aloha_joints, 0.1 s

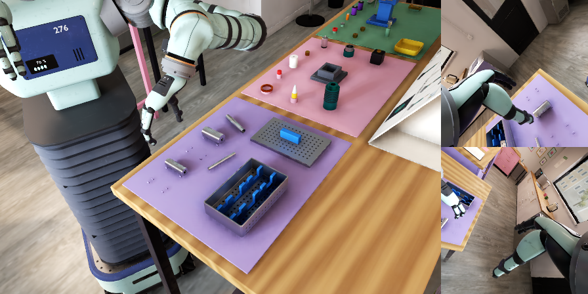R joints 136 56 -78 113 -117 108 -127, 403 -38 321, 0 0 -100, 100 0 0, 81, tips 13 -10 103, 18 89 104, 3 89 105. L joints 56 61 -26 117 119 -95 22, 453 161 125, 0 0 -100, -41 91 0, 68, tips 13 1 105, 18 -79 106, 3 -80 105. Torso joints 231. Base. Camera 1023 58 571, -69 27 -67, 43 90 -8
[0.982, 1.071, -0.447, 2.037, 2.068, -1.650, 0.377, 0.84, 0.013, 0.001, 0.105, 0.018, -0.079, 0.106, 0.003, -0.080, 0.105, 2.381, 0.984, -1.366, 1.978, -2.036, 1.890, -2.225, 1.00, 0.013, -0.010, 0.103, 0.018, 0.089, 0.104, 0.003, 0.089, 0.105, 0.231, 0.000, 0.000, 0.000]

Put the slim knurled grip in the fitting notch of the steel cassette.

[0.883, 1.040, -0.451, 2.051, 1.968, -1.599, 0.319, 0.60, 0.013, -0.010, 0.105, 0.018, -0.068, 0.106, 0.003, -0.068, 0.105, 2.381, 0.984, -1.366, 1.978, -2.036, 1.890, -2.225, 1.00, 0.013, -0.010, 0.103, 0.018, 0.089, 0.104, 0.003, 0.089, 0.105, 0.231, 0.000, 0.000, 0.000]
